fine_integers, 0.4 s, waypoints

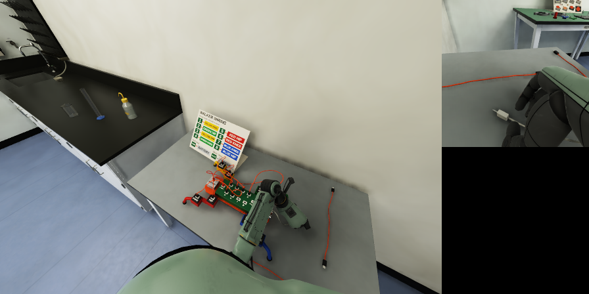R 216 -507 34, 4 -50 -87, -100 -3 -2, 12, tips 22 35 129, 23 78 130, 8 52 89, -14 49 80. Base. Head -24 44. Camera 105 -33 807, 66 -29 -69, -40 -92 0
21641,-50708,3392,19691,-19145,5482,1161,2207,3452,12895,2319,7846,13047,827,5200,8893,-1361,4867,7950,0,0,0,-4151,7674

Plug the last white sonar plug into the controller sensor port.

20393,-53053,1293,19694,-19146,5477,1207,2214,3373,12870,2318,7843,13040,827,5235,8874,-1339,4882,7898,1,0,-5,-4144,7674
